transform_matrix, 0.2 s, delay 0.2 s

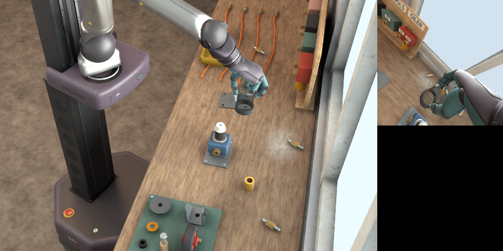R 569 86 229, -2 -1 -100, 85 52 -2, 44, tips 15 17 124, 24 76 125, 6 75 125, -10 43 56, -22 42 51. Base. Camera 1037 -911 1179, -39 58 -71, 82 57 1
matrix: -0.521 0.853 -0.018 0.569 0.854 0.521 -0.007 0.086 0.003 -0.019 -1.000 0.229; gripper: 0.044; thumb: 0.015 0.017 0.124; index: 0.024 0.076 0.125; middle: 0.006 0.075 0.125; ring: -0.010 0.043 0.056; little: -0.022 0.042 0.051
base: 0.000 0.000 0.000

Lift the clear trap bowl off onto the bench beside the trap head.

matrix: 0.059 0.998 -0.011 0.585 0.998 -0.059 0.004 0.114 0.004 -0.011 -1.000 0.210; gripper: 0.029; thumb: 0.017 0.043 0.118; index: 0.022 0.062 0.122; middle: 0.006 0.065 0.122; ring: -0.010 0.044 0.056
